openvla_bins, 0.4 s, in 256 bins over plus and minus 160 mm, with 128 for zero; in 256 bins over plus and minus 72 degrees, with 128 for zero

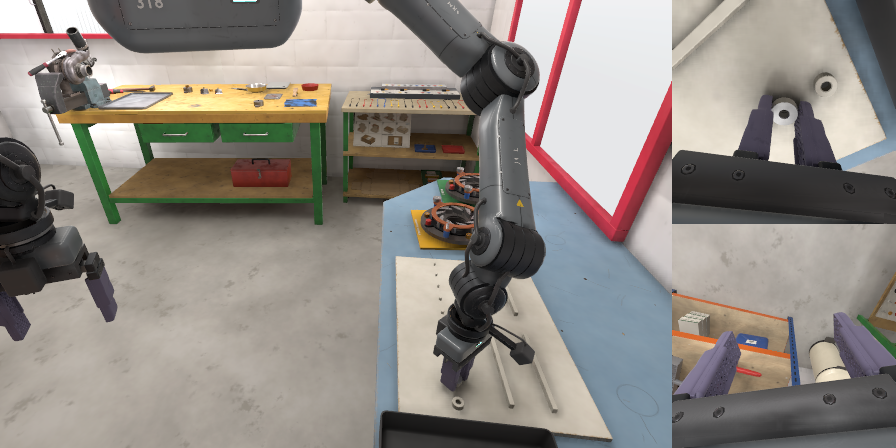R -358 124 486, 1 86 52, 95 -16 25, 94. L 216 276 668, 1 85 52, -79 32 -52, 25. Base. Camera 613, -1 -86 -52

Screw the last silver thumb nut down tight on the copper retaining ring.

128 128 128 128 128 128 255 128 114 121 128 128 128 0 128 128 128
